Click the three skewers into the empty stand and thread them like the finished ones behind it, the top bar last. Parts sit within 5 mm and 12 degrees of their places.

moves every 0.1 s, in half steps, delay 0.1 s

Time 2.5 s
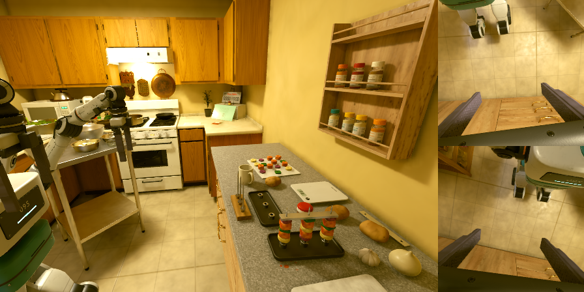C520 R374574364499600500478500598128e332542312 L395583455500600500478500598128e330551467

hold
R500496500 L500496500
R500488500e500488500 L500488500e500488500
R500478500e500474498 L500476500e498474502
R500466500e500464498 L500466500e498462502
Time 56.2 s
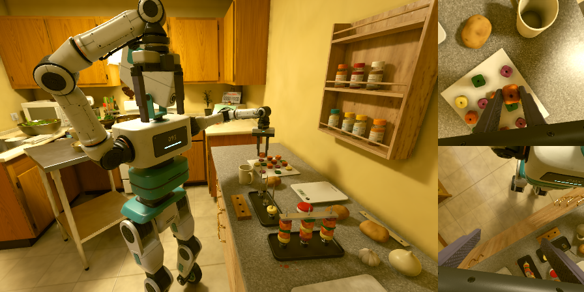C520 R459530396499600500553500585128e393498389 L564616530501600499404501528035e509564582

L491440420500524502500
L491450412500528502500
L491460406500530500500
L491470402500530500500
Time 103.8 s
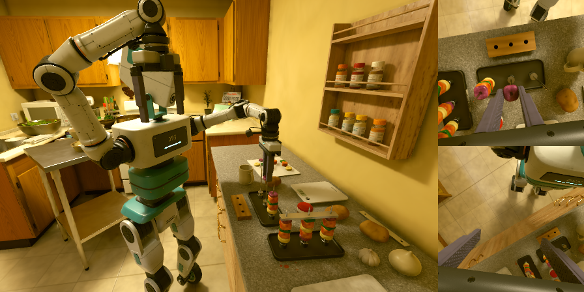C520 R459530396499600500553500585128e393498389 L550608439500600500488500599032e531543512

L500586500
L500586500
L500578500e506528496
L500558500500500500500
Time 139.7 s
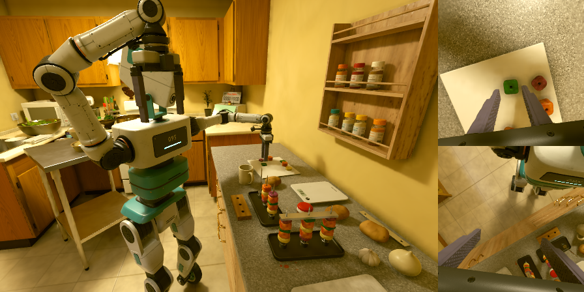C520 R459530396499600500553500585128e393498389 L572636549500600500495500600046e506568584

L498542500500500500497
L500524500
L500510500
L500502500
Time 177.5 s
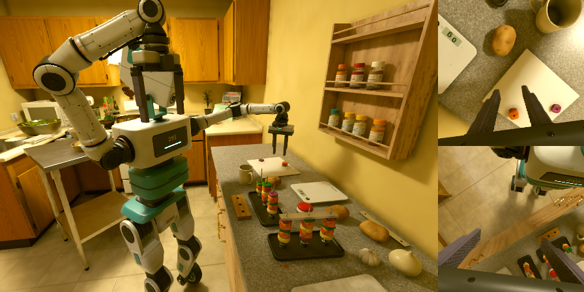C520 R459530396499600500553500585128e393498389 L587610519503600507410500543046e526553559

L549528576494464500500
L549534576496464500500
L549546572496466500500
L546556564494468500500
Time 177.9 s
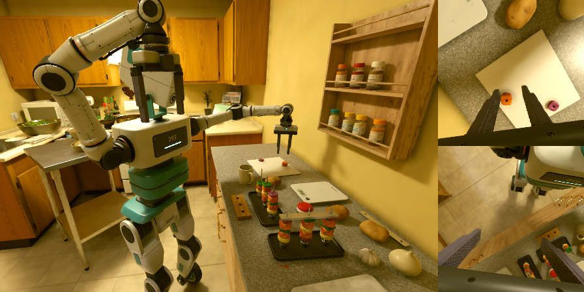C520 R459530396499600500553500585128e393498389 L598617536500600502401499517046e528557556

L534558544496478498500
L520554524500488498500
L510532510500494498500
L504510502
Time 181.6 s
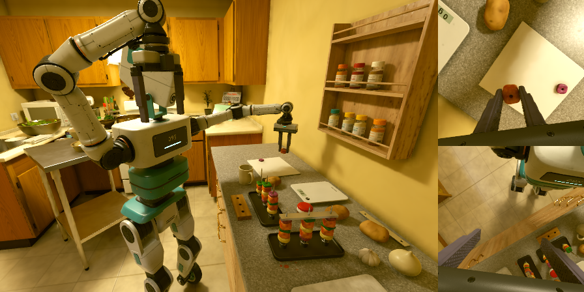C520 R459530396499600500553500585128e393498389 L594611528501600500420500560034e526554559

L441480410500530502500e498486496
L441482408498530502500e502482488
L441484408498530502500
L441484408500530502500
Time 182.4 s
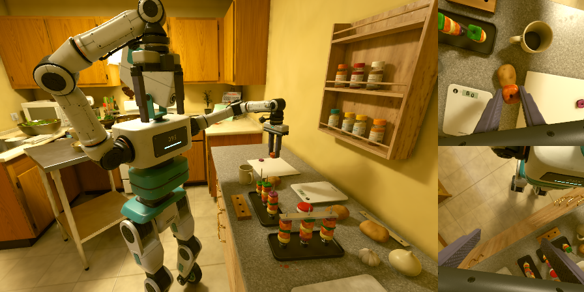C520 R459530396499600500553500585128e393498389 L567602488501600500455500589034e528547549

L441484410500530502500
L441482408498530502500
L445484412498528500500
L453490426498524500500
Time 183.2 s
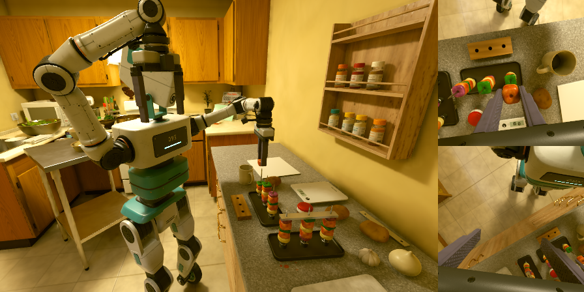C520 R459530396499600500553500585128e393498389 L547597457500600501488499599034e531541530

hold
hold
L502510500
L502520502e500502504
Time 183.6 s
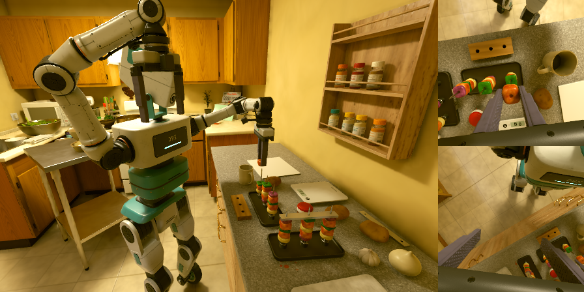C520 R459530396499600500553500585128e393498389 L547597457501600500488500599034e531542530

L502526502500500502500
L500526500
L500538500
L500550500
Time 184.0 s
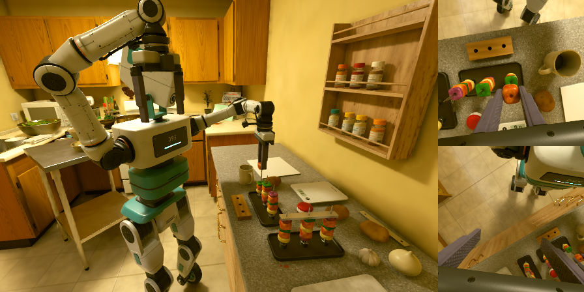C520 R459530396499600500553500585128e393498389 L548603458500600500488500599034e532544531

L502560500
L500564500
L500552500
L500534500
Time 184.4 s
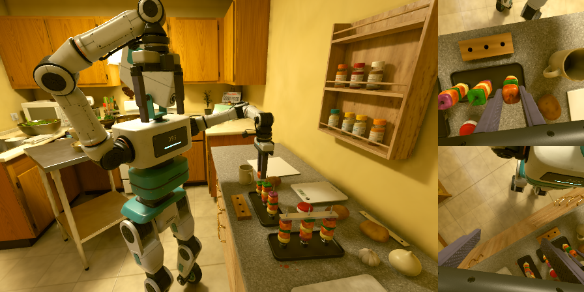C520 R459530396499600500553500585128e393498389 L548617458499600500488500599034e533549531

L500516500
hold
L500500500
hold
L500500500500500500511
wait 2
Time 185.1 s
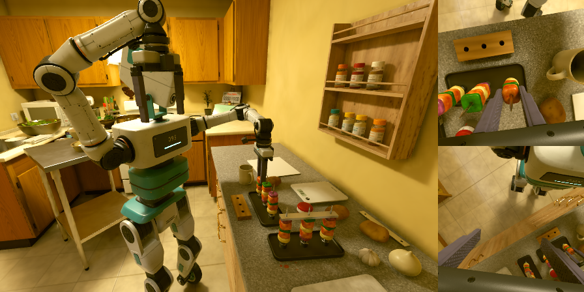C520 R459530396499600500553500585128e393498389 L548620458500600500488500599034e534550531

hold
hold
hold
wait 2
L500468500
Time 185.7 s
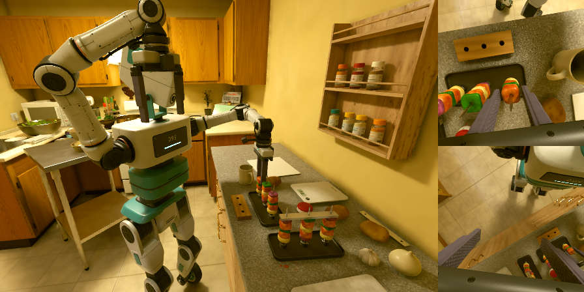C520 R459530396499600500553500585128e393498389 L548620458500600500488500599045e534550531

L502436502e492468500
L506416508500498500500
L516416522500496500500
L540446548500492500500
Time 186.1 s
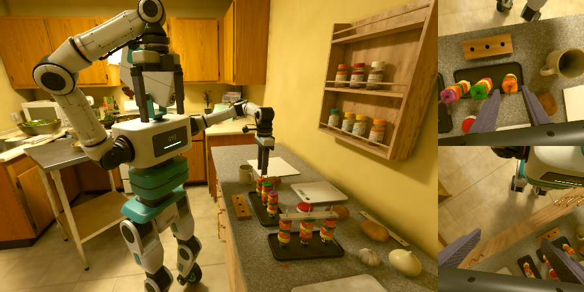C520 R459530396499600500553500585128e393498389 L549606459500600500487500599045e532545532

L559484570500488500500
L567506583502484500500
L567512587502484500500e492512548
L563514586500484500500
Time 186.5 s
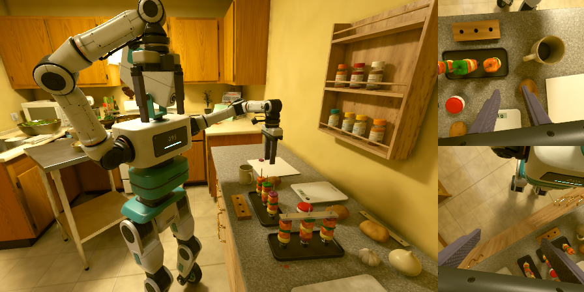C520 R459530396499600500553500585128e393498389 L564602477499600500476500597045e530546543

L559512588500484498500
L553514594502484498500
L547516594502484500500
L541516596500484500500
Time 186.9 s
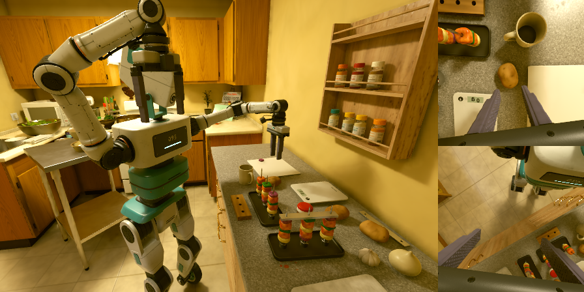C520 R459530396499600500553500585128e393498389 L574605495500600500466500594045e528549551

L533514600500484500500
L523512604502484500500
L515514606502484498500e472514552
L503514606500484498500
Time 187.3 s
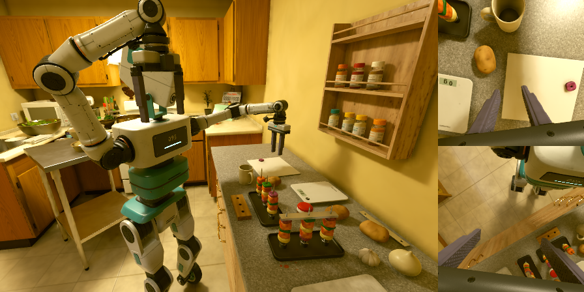C520 R459530396499600500553500585128e393498389 L581609520500600500453500588045e522554565

L491514604500484500500
L481514604502484500500
L475514602502484500500
L471520600502486500500
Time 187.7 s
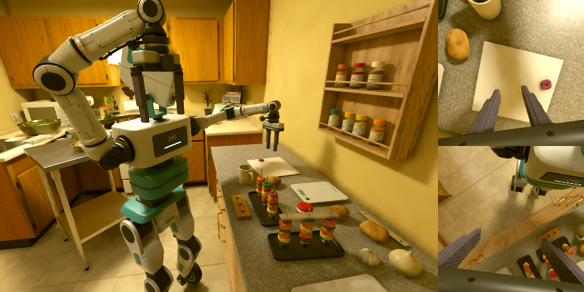C520 R459530396499600500553500585128e393498389 L578612544500600499442501582045e513561578

L471530598502486500500
L473546590500486500500
L477560578500488500500
L484564554
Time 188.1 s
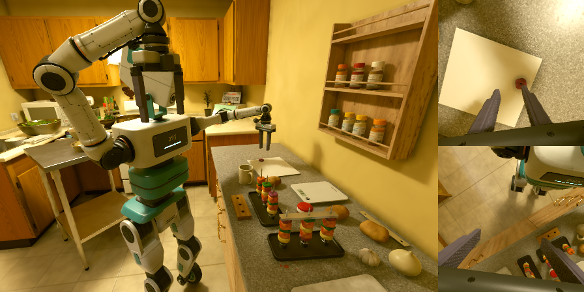C520 R459530396499600500553500585128e393498389 L572622564500600499434501575045e502569587

L492558526502498500500
L498536508
L500512502500498500500
L500500500
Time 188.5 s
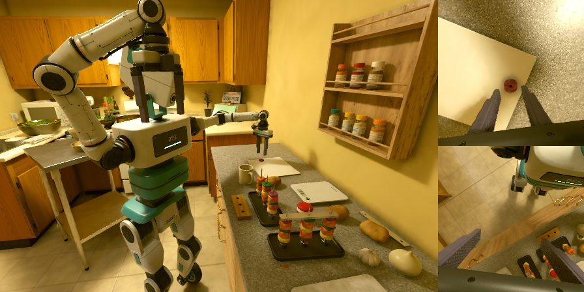C520 R459530396499600500553500585128e393498389 L571630567500600500433500574045e499571589

hold
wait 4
L502500498
hold
L500500500
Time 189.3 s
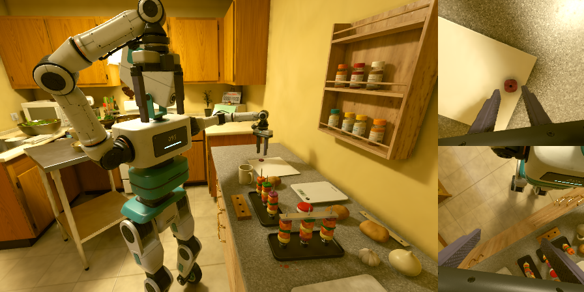C520 R459530396499600500553500585128e393498389 L571630567500600500433500574045e499571589

hold
L498514500500506500500
L498538500500516502500
L500552502500516502500
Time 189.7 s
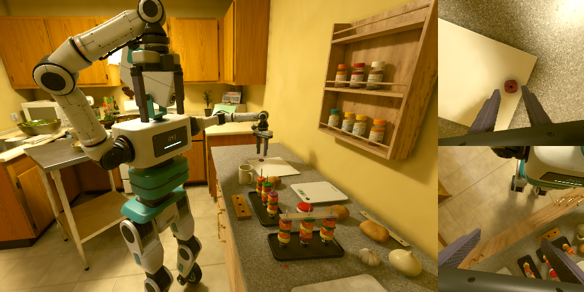C520 R459530396499600500553500585128e393498389 L571632567500600500436500577045e499571589

L502548500500508500500e498508498
L500534500500502498497
L500518500
L498506500500500500500
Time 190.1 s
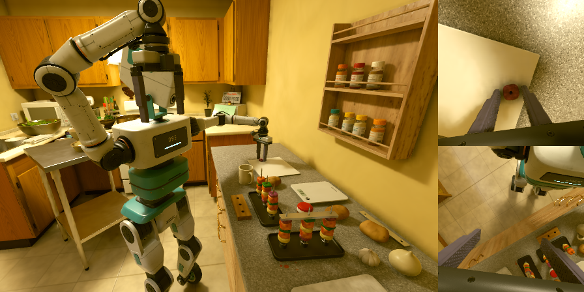C520 R459530396499600500553500585128e393498389 L571641567500600500440500580045e499572589

hold
L500500500500500500497
hold
L500500500500500500497
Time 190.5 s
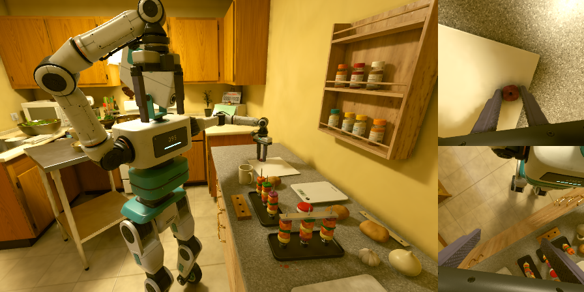C520 R459530396499600500553500585128e393498389 L571642567500600500440500580039e499572589

hold
L500500500500500500497
hold
L500500500500500500497
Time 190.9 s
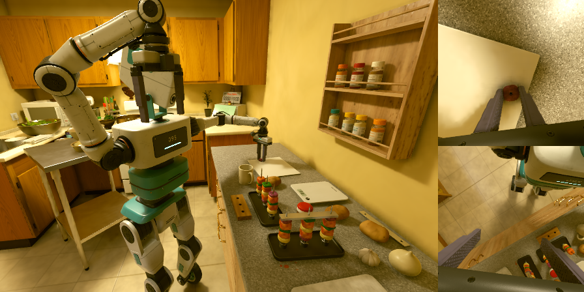C520 R459530396499600500553500585128e393498389 L571642567500600500440500580032e499572589

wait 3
L500500500500500500497
hold
hold
L500470502
L500438498
L496416486500502500500
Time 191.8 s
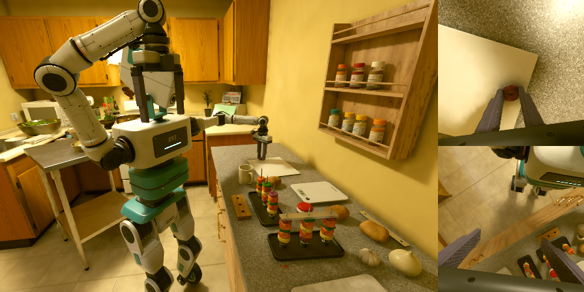C520 R459530396499600500553500585128e393498389 L571635567500600500440500580031e499572589

L492408470500504500500
L488414448500508500500
L485430428500510502500
L483446414502512502500
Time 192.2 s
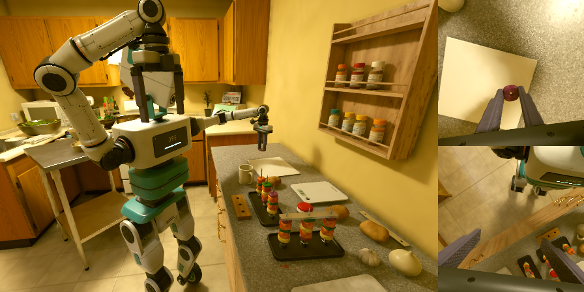C520 R459530396499600500553500585128e393498389 L568616556500600500445500583031e502569587

L481460406500512502500
L479472402500514500500e528474474
L479478400500514500500e528468472
L479482398498514502500
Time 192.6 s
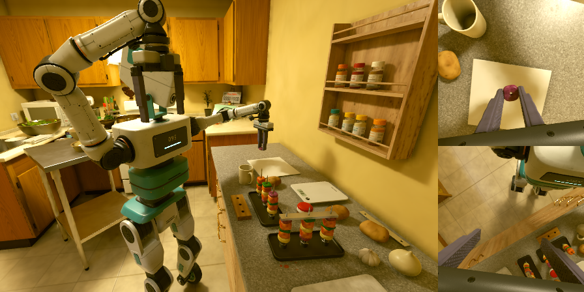C520 R459530396499600500553500585128e393498389 L564609534500600501454499589031e509563581

L479484398498514502500
L479486398498514500500
L479484398498514500500
L477484398498514500500
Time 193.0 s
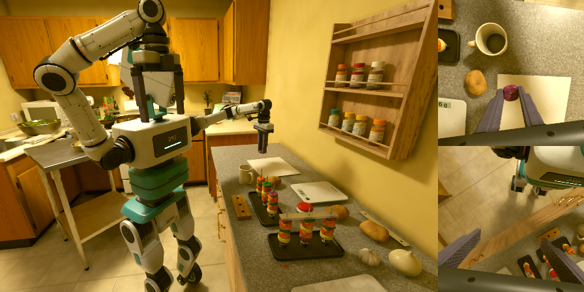C520 R459530396499600500553500585128e393498389 L559606512500600501463499593031e518556572

L479484398498514500500e534460440
L479486398500514502500
L479484398498514500500
L479484398498514500500
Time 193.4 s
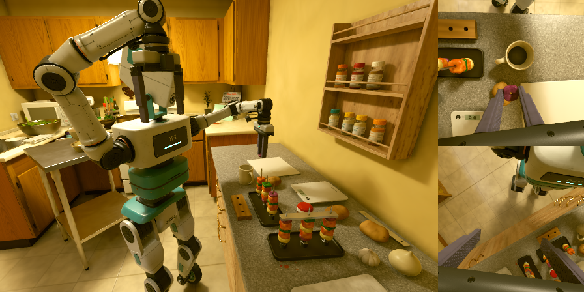C520 R459530396499600500553500585128e393498389 L554602489500600501474499597031e525548557

L479484398498514500500
L479484398498514500500
L479486402498512500500e515474416
L483492418500510500500
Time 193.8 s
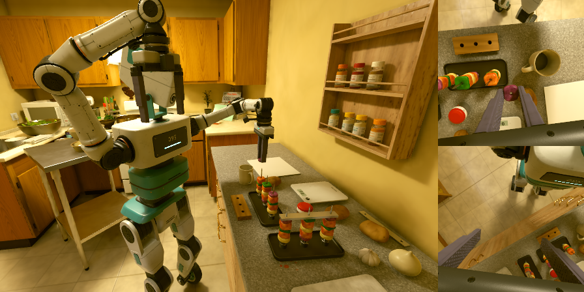C520 R459530396499600500553501585128e393498389 L549599466500600501484499599031e530542538

L486496438500510500500
L492500466
hold
hold
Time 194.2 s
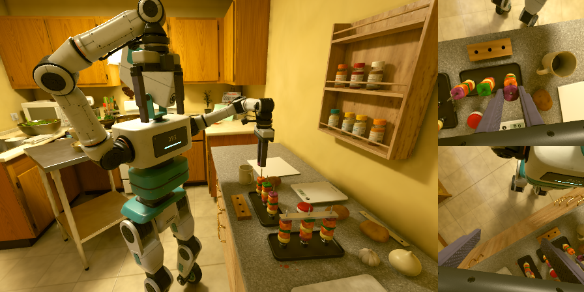C520 R459530396499600500553500585128e393498389 L547598458499600501488499599031e531541530

hold
hold
hold
L504510500498500498500
L506522498
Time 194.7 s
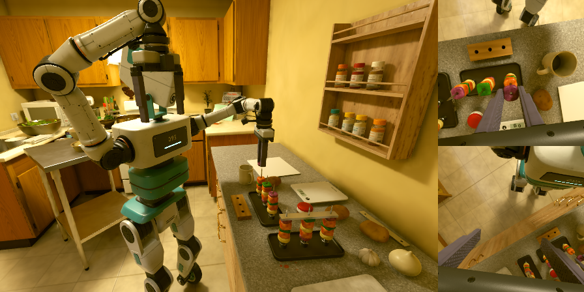C520 R459530396499600500553500585128e393498389 L547599458500600500488500599031e531541531

L502528498
L500530500
L500540500
L500550500
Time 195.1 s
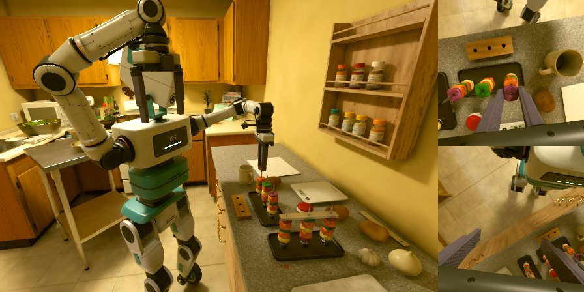C520 R459530396499600500553500585128e393498389 L548605458500600500488500599031e532544531

L500548500
L502536500
L500518500
hold
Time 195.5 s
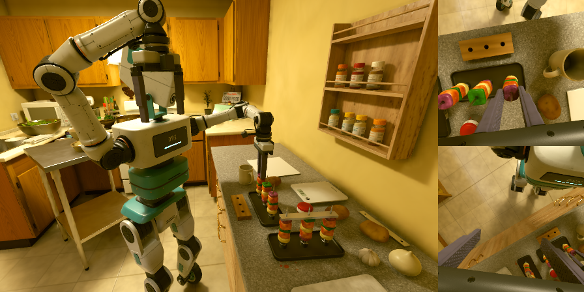C520 R459530396499600500553500585128e393498389 L548614458500600500488500599031e533548531

L500500500
hold
L500500500500500500513
hold
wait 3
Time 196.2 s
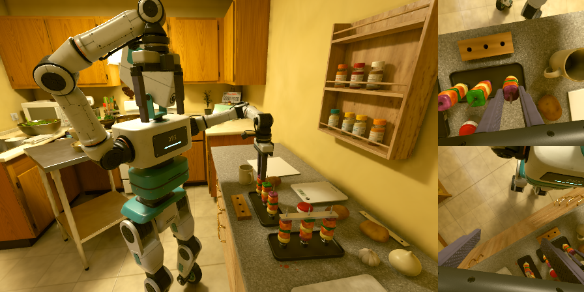C520 R459530396499600500553500585128e393498389 L548614458500600500488500599044e533548531

hold
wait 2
L500478500e496486498
L500454500e492474500
L500434500
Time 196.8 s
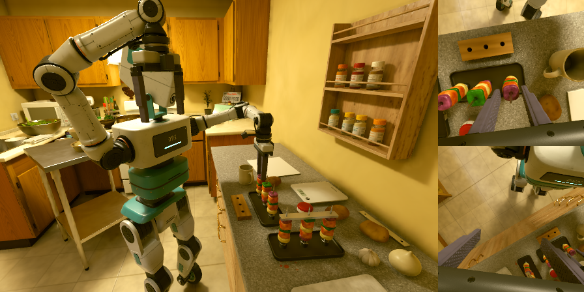C520 R459530396499600500553500585128e393498389 L548611458501600500488500599044e532545531

L500426500
L500436500
L500454500
L500474500
